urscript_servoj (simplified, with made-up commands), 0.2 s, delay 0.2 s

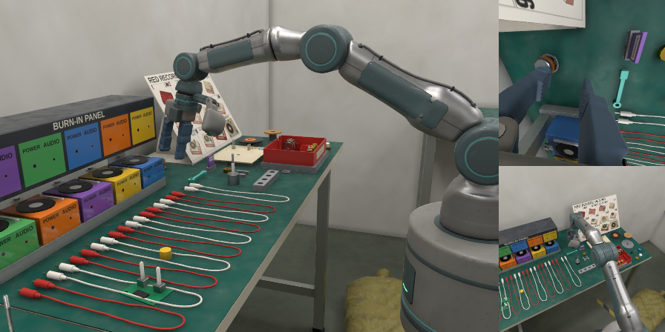R joints 11 54 49 6 67 -80, 793 -120 57, 19 6 -98, -91 39 -15, 50. Torso joints 18. Base. Camera 272 995 382, 26 -92 -29, -96 -27 -1
servoj([0.1861, 0.9418, 0.8606, 0.1029, 1.1628, -1.3983])
rq_move(113)
set_torso([0.018])
set_base([0.000, 0.000, 0.0000])

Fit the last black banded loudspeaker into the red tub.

servoj([0.1655, 0.9341, 0.8830, -0.0248, 1.0283, -1.8322])
